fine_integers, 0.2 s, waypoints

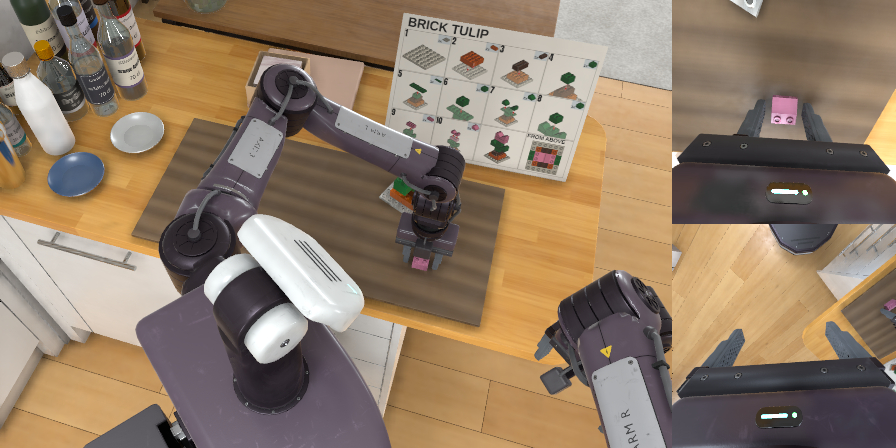R 408 -175 323, 0 0 -100, 0 100 0, 110. L 490 209 27, -1 -1 -100, 63 -77 0, 49. Base. Camera -20 -232 1176, 30 45 -84, 83 -56 0
40786,-17548,32271,-1,-31397,10,11000,48976,20881,2664,29548,10574,-113,4879,0,0,0

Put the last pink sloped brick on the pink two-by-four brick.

40761,-17546,32285,-2,-31405,7,11000,49000,20872,2717,29539,10564,-104,1964,-4,0,-3
